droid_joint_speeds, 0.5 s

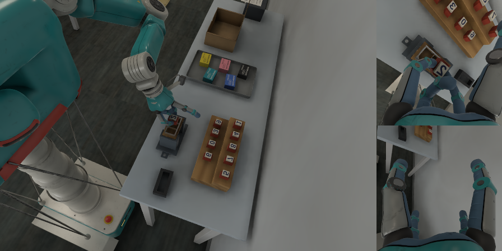R joints 29 63 11 108 -80 85 -117, 461 -346 389, 45 66 -60, 85 -52 7, 126, tips 0 -73 123, 72 0 123, 0 72 123, -72 0 123. L joints 30 57 -46 139 -146 95 75, 376 258 133, 47 4 -88, 88 6 47, 67, tips 0 98 106, 15 0 124, 0 17 79, -15 0 124. Torso joints 507. Base. Camera 514 -129 770, -11 51 -85, 93 36 10

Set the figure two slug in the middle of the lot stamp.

[0.00, 0.00, 0.00, 0.00, 0.00, 0.00, 0.00, 0.00, 0.000, 0.000, 0.000, 0.000, 0.000, 0.000, 0.000, 0.000, 0.000, 0.000, 0.000, 0.000, -0.03, 0.02, -0.01, 0.00, -0.04, -0.05, -0.02, 0.47, 0.000, 0.000, 0.000, 0.000, 0.000, 0.000, 0.000, 0.000, 0.000, 0.000, 0.000, 0.000, 0.000, 0.000, 0.000, 0.000]
